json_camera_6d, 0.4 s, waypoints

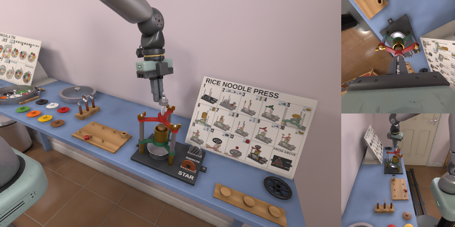R -42 -53 566, 7 93 35, 74 -28 61, 6. Base. Camera 490, 9 -85 -51
{"arm": {"position": [-0.042, -0.053, 0.566], "rotation": [-0.668, -0.218, 0.711, 0.741, -0.284, 0.609], "gripper": 0.006}, "base": [0.000, 0.000, 0.000]}

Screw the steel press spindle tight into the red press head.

{"arm": {"position": [-0.040, -0.053, 0.564], "rotation": [-0.666, -0.433, 0.607, 0.741, -0.289, 0.606], "gripper": 0.000}, "base": [0.000, 0.000, 0.000]}
